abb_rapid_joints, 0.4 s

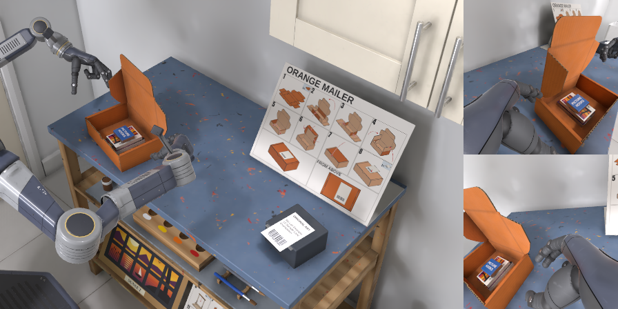R joints 72 73 -91 74 133 -55 -11, 535 -265 902, -13 78 -61, 99 17 1, 46, tips 15 16 125, 24 78 125, 6 77 125, -10 41 66, -22 39 60. L joints 41 51 -50 74 87 -76 -3, 551 116 900, -29 -62 -73, -88 48 -6, 94, tips 15 8 124, 24 -101 126, 6 -101 126, -10 -40 66, -22 -39 60. Torso joints 506. Base. Camera -169 -1323 2039, 50 54 -68, 74 -67 0
T_ROB_R: MoveAbsJ [71.8,73.4,-91.3,73.9,133.0,-55.0,-11.0], vmax, fine, tool0;
T_ROB_R: g_MoveTo 46.5;
T_ROB_R: Set_thumb [15.3,16.0,124.5];
T_ROB_R: Set_index [23.8,77.9,125.4];
T_ROB_R: Set_middle [5.9,76.9,125.4];
T_ROB_R: Set_ring [-10.1,40.6,65.7];
T_ROB_R: Set_little [-21.8,39.0,59.7];
T_ROB_L: MoveAbsJ [41.0,51.0,-50.1,74.4,86.7,-76.1,-2.8], vmax, fine, tool0;
T_ROB_L: g_MoveTo 93.7;
T_ROB_L: Set_thumb [14.8,7.5,124.4];
T_ROB_L: Set_index [23.8,-100.8,125.8];
T_ROB_L: Set_middle [6.2,-101.5,125.8];
T_ROB_L: Set_ring [-9.8,-40.4,65.8];
T_ROB_L: Set_little [-21.7,-39.5,59.8];
Set_torso [505.8];
Set_base [0.0,0.0,0.0];

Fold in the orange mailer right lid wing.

T_ROB_R: MoveAbsJ [69.8,71.4,-90.1,71.0,133.4,-53.4,-10.6], vmax, fine, tool0;
T_ROB_R: g_MoveTo 37.0;
T_ROB_R: Set_thumb [15.3,18.5,124.6];
T_ROB_R: Set_index [23.8,73.8,125.5];
T_ROB_R: Set_middle [5.9,74.3,125.4];
T_ROB_R: Set_ring [-10.1,39.6,65.7];
T_ROB_R: Set_little [-20.8,39.0,59.7];
T_ROB_L: MoveAbsJ [43.2,54.9,-53.1,81.7,85.0,-84.0,-8.1], vmax, fine, tool0;
T_ROB_L: g_MoveTo 93.5;
T_ROB_L: Set_thumb [14.9,7.6,124.9];
T_ROB_L: Set_index [23.7,-100.8,125.9];
T_ROB_L: Set_middle [6.2,-101.7,125.8];
T_ROB_L: Set_ring [-9.8,-40.4,65.2];
T_ROB_L: Set_little [-21.5,-39.5,59.9];
Set_base [0.1,-0.2,0.0];
